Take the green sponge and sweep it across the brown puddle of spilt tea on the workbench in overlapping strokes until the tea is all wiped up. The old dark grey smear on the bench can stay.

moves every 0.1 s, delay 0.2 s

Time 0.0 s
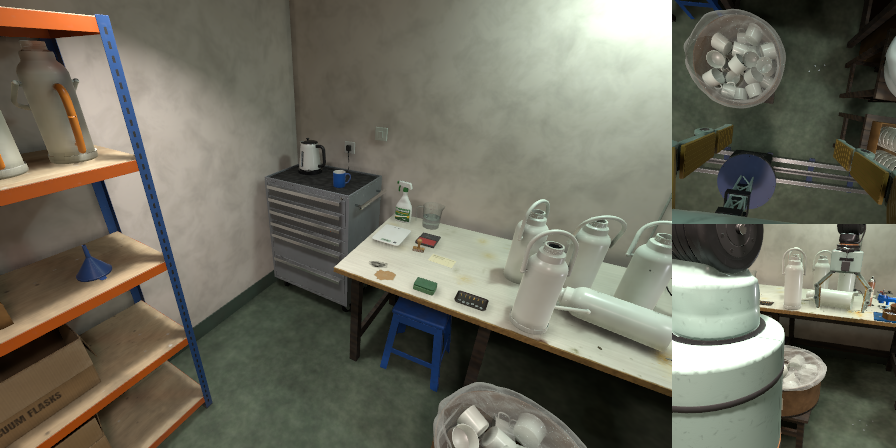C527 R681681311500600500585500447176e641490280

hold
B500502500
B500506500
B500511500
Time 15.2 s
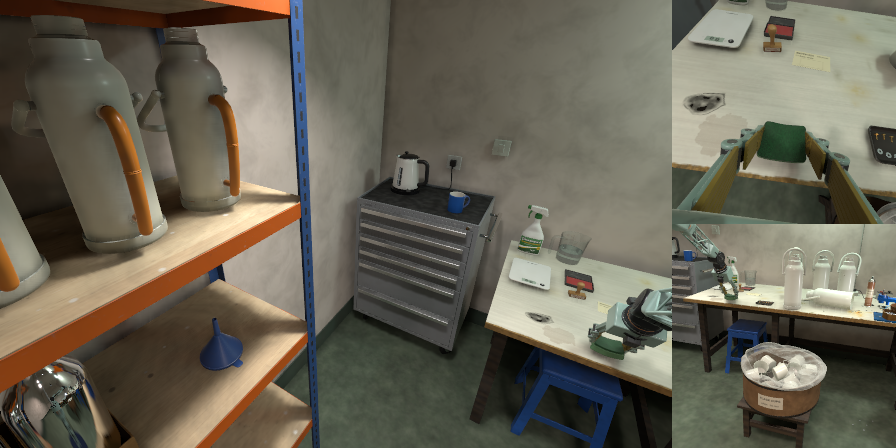C527 R740718457529584546585500447078e652589338

R509500497
R518500493
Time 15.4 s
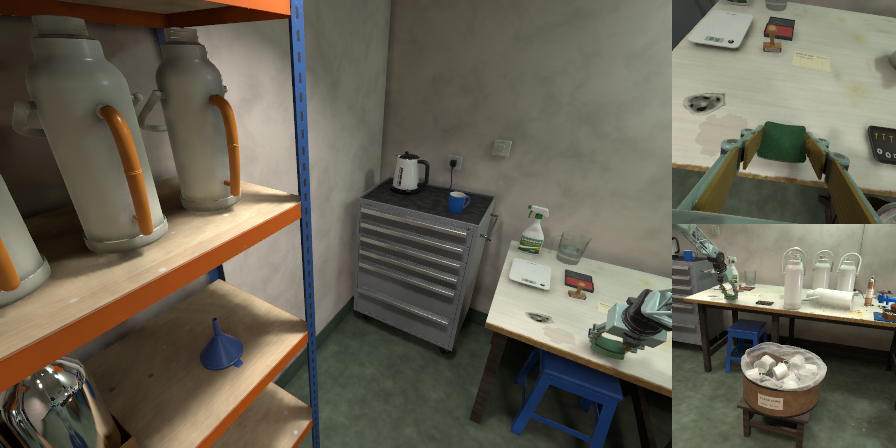C527 R740718457529584546585500447078e652589338

R526501489
R528502489
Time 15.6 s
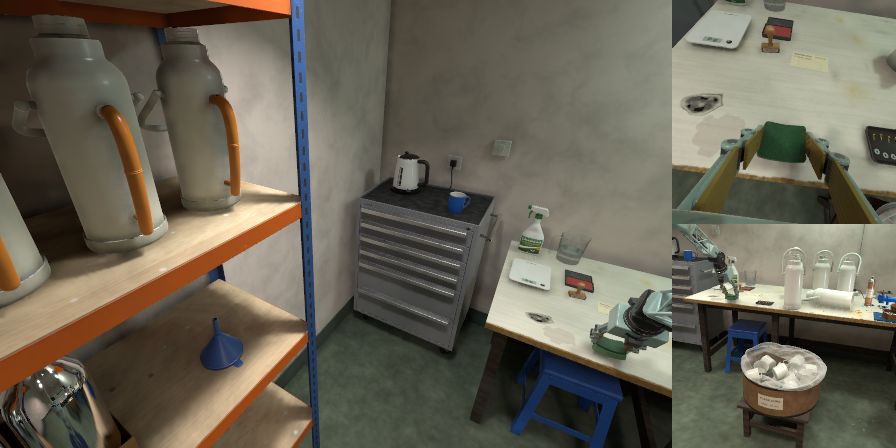C527 R742718456529584546584500446078e652589337

R523505491
R517509494
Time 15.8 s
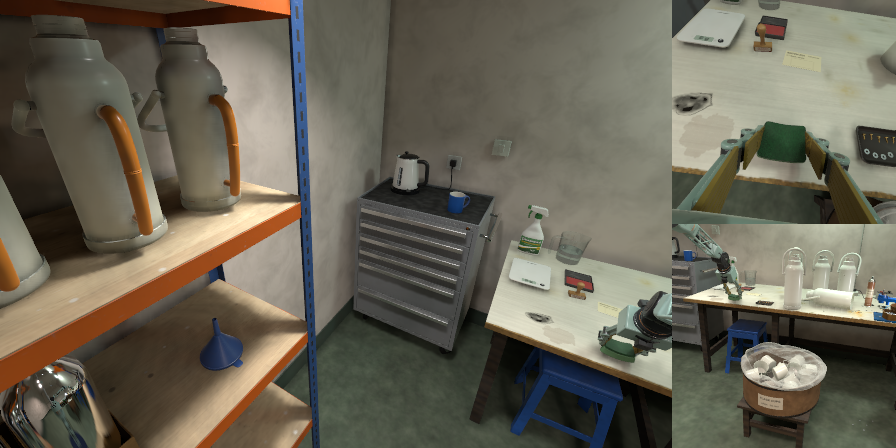C527 R748718454529584546584500446078e655592336

R510512497
R505513499
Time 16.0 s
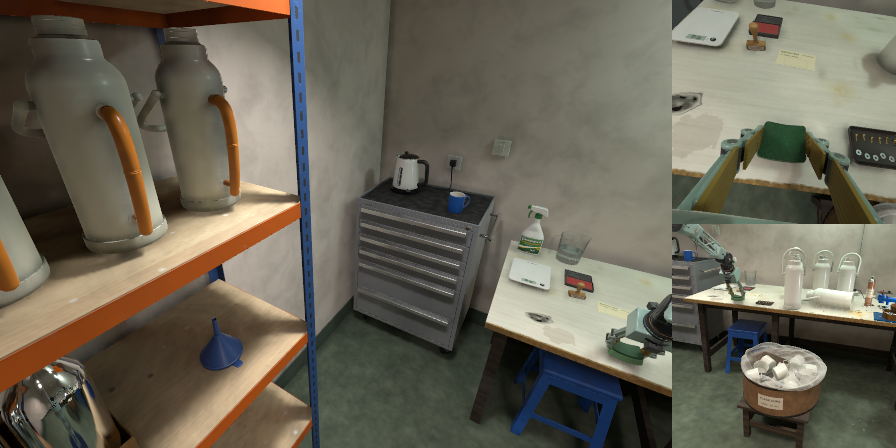C527 R753720452529584546585500447078e658596334

R502508499
hold
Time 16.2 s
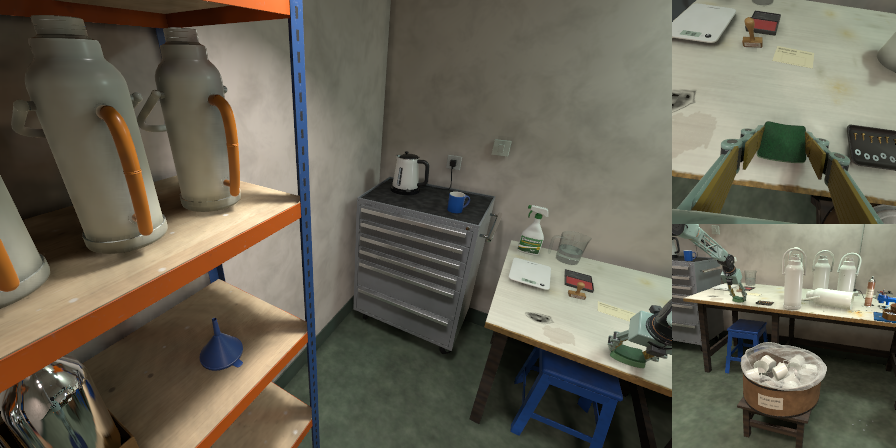C527 R754723451528584546585500447078e659600333

hold
hold
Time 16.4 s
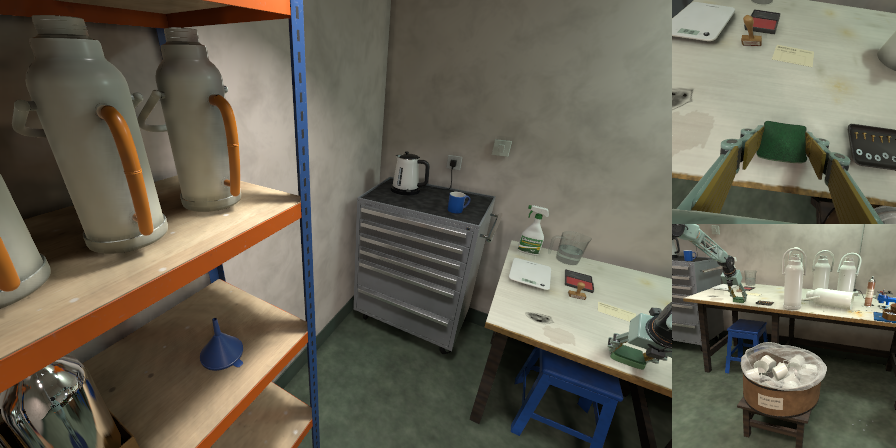C527 R755724451529584546585500447078e660602333

R500501500500500500540
R500501500500500500540
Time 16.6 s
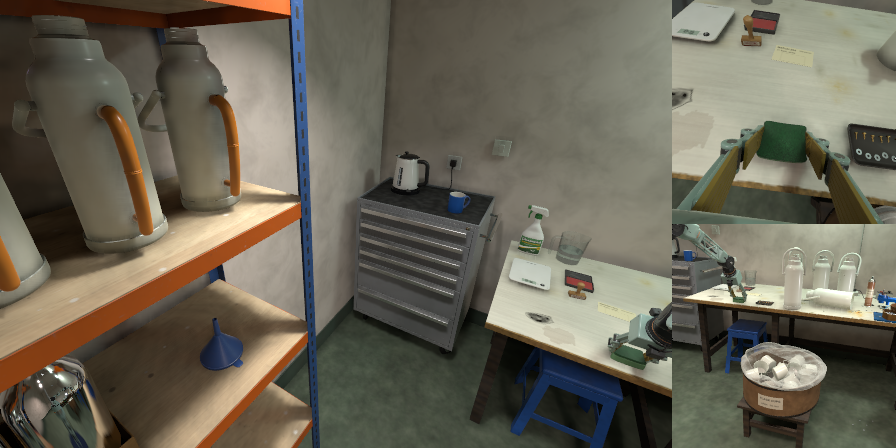C527 R755724451529584546584500446078e660602333

R500501500500500500540
R500500501500500500534
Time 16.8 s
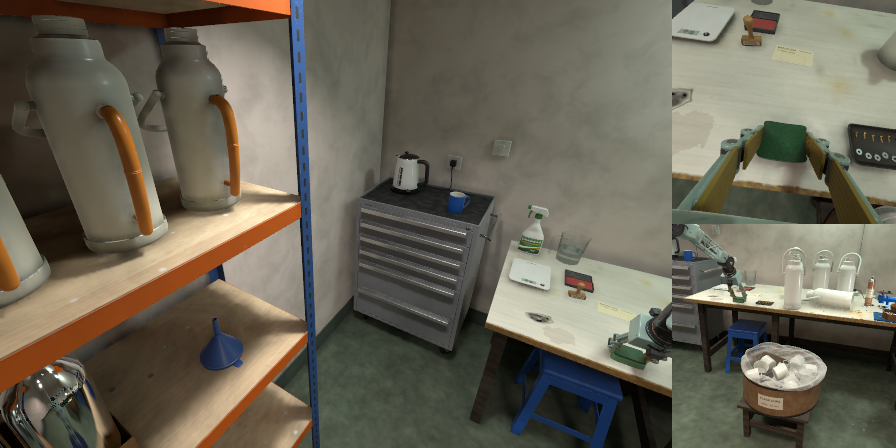C527 R755724451529584546584500446083e660602333

hold
hold
